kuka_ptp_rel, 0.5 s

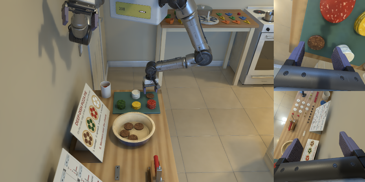R joints 64 -11 -21 95 16 -110 -18, 609 22 727, 64 32 -70, 70 -63 34, 94. L joints -11 32 -73 106 -2 -73 112, 54 113 78, 1 0 -100, 58 -81 0, 69. Torso joints 747. Base. Camera 1296 525 1044, -74 -30 -60, -39 92 1

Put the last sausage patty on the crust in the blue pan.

L: PTP_REL {A1 -1.24, A2 -0.53, A3 -0.41, A4 -1.83, A5 -1.67, A6 1.57, A7 0.86}
